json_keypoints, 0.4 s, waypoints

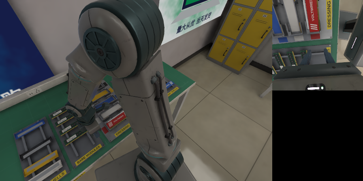R 324 172 64, 0 -1 -100, -97 -22 0, 44. Base. Camera -7 116 674, 59 -29 -76, -44 -90 0
{"arm": {"points": [323.2, 172.7, 184.1, 354.8, 179.0, 64.2, 292.5, 164.7, 64.0]}, "base": [0.0, 0.0, 0.000]}

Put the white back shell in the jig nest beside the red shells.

{"arm": {"points": [279.5, 334.6, 184.7, 310.2, 341.0, 64.6, 247.8, 327.3, 64.9]}}
